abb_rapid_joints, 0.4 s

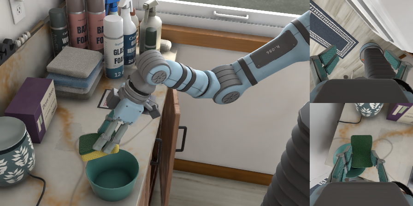R joints 40 23 81 10 -94 18, 554 -401 135, 45 -21 -87, -43 -90 0, 50. L joints 69 0 46 0 -115 0, 552 212 183, 0 0 -100, 0 -100 0, 120. Torso joints 384. Camera 810 152 717, -47 -64 -61, -83 56 6
T_ROB_R: MoveAbsJ [40.0,23.0,81.2,10.1,-93.7,18.4], vmax, fine, tool0;
T_ROB_R: g_MoveTo 50.0;
T_ROB_L: MoveAbsJ [68.8,-0.1,45.8,-0.1,-114.6,0.0], vmax, fine, tool0;
T_ROB_L: g_MoveTo 120.0;
Set_torso [383.9];

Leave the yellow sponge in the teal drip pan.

T_ROB_R: MoveAbsJ [43.4,17.7,80.0,8.3,-102.0,15.6], vmax, fine, tool0;
T_ROB_R: g_MoveTo 48.8;
T_ROB_L: MoveAbsJ [68.6,-0.1,46.0,-0.1,-114.7,0.0], vmax, fine, tool0;
